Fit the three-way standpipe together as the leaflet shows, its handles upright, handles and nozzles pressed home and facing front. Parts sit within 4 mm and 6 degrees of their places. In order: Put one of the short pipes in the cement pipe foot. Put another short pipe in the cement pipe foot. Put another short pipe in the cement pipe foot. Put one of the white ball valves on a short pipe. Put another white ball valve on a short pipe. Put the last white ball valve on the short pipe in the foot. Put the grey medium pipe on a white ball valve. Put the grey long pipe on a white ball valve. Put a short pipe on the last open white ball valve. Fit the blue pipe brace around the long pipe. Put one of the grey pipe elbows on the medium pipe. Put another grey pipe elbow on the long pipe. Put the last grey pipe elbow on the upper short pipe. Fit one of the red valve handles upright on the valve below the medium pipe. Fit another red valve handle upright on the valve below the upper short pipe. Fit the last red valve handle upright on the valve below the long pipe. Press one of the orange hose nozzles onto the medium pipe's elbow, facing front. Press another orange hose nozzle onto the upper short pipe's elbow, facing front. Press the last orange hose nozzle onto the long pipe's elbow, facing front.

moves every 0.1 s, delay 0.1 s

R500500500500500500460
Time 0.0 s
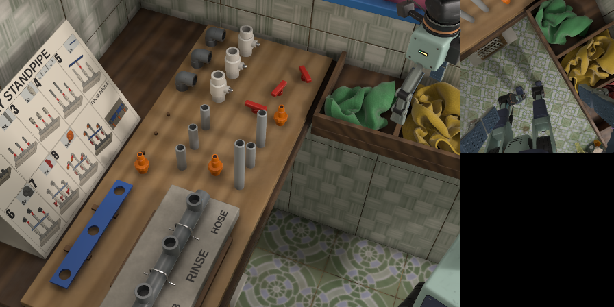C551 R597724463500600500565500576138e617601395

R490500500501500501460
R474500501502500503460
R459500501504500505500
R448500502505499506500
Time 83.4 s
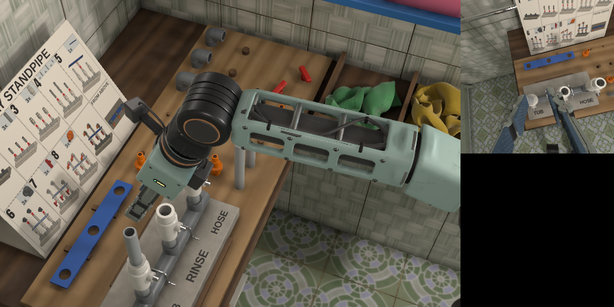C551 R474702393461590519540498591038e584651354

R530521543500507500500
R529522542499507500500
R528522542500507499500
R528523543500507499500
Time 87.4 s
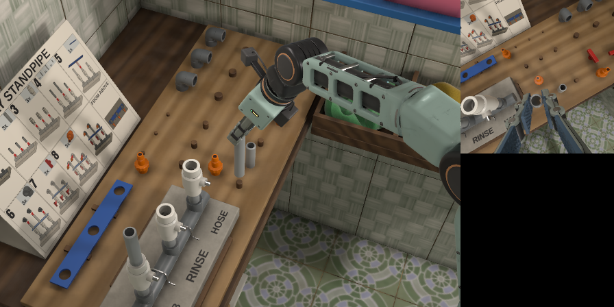C551 R512734454467591527562499578020e585652365

R494455467500499500500
R491456465500497500500
R486459465499496500500
R481462464499494500500
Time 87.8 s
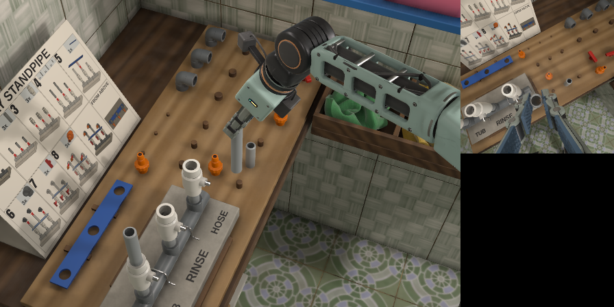C551 R509715440467590527561499579020e593650357

R474467464500492500500
R470471464500492500500
R464475464500492500500
R460481465500492500500
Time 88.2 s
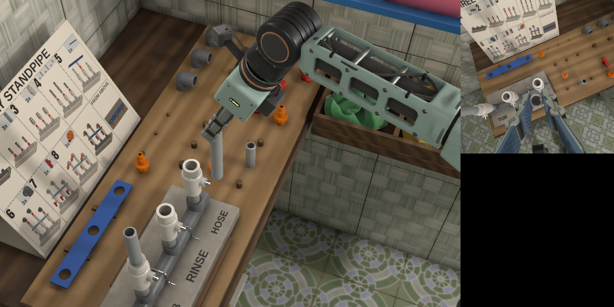C551 R499699425465591523553499585020e592650355

R459490468500493500500
R460499472499494501500
R472509482499496501500
R487516492
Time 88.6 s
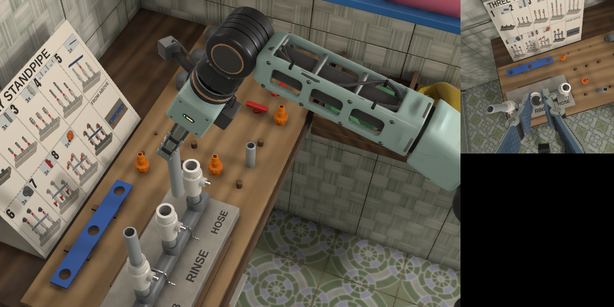C551 R481694411463591519544499590020e582652357

R496512497
hold
hold
hold
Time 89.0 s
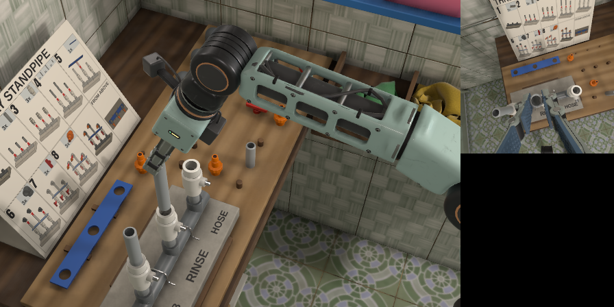C551 R478699409462591518543500590020e581652357

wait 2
R500505501
R500510501
R500510501
R500508500
